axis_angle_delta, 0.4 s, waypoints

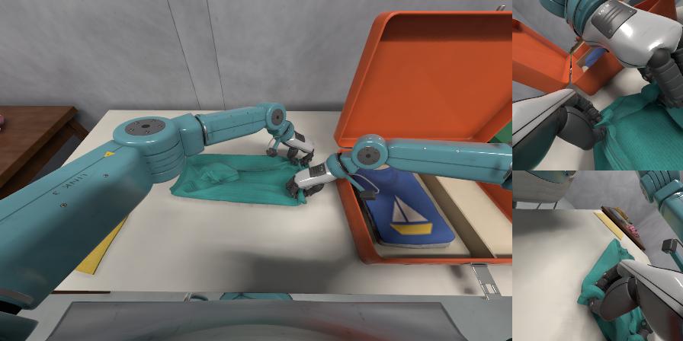R 420 -139 16, 0 3 -100, 6 100 3, 5, tips 16 41 121, 20 60 123, 4 61 123. L 544 -145 19, 1 -3 -100, -7 100 -3, 2, tips 16 -43 120, 21 -60 123, 4 -60 123. Base. Head 0 54. Camera 174 0 491, 58 0 -81, 0 -100 0

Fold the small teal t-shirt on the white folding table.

right position: 0.0 0.3 -0.1; rotation: -0.19 -0.11 -0.98 0.9; gripper: 0.0; thumb: 0.5 3.1 -1.7; index: 0.0 -2.3 -1.0; middle: 0.0 -1.1 -0.4
left position: 0.0 0.3 -0.1; gripper: 0.0; thumb: 0.4 -3.0 -1.6; index: -0.1 2.3 -1.0; middle: 0.0 1.0 -0.3
base: 0.0 0.0 0.0
head: -0.1 0.0
